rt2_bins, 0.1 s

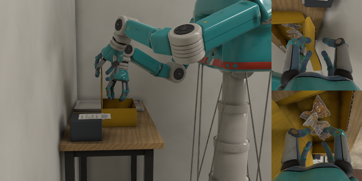R 474 -139 96, 17 10 -98, -44 90 1, 45, tips 0 -29 123, 29 0 123, 0 29 123, -29 0 123. L 539 1 222, 38 -45 -81, 69 72 -8, 44, tips 0 29 123, 28 0 123, 0 -28 123, -28 0 123. Base. Camera 605 1238 368, -15 -97 -17, -99 15 1

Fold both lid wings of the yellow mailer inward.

0 126 118 142 135 120 132 166 128 128 128 128 128 128 128 128 128 128 128 128 128 128 128 128 128 128 165 128 128 128 128 128 128 128 128 128 128 128 128 128 128 128
